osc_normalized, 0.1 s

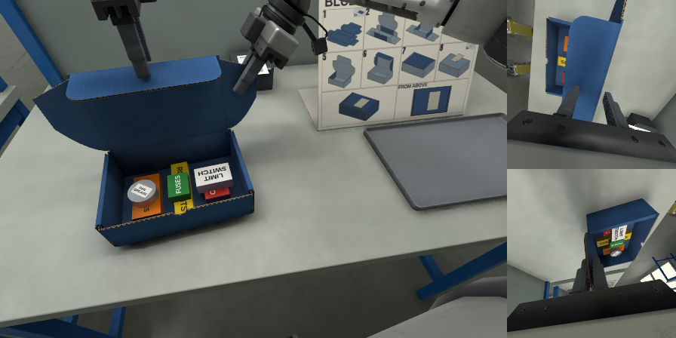R 527 -132 176, 0 58 -82, -100 5 4, 7. L 522 22 250, -4 0 -100, 100 -5 -4, 44. Base. Head -18 50. Camera 113 -24 437, 61 -20 -77, -31 -95 0

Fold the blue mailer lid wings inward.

[0.000, 0.000, 0.000, 0.000, 0.000, 0.000, 0.32, 0.006, 0.092, 0.068, 0.001, 0.002, 0.007, -0.25, 0.000, 0.000, 0.000, 0.000, 0.000]
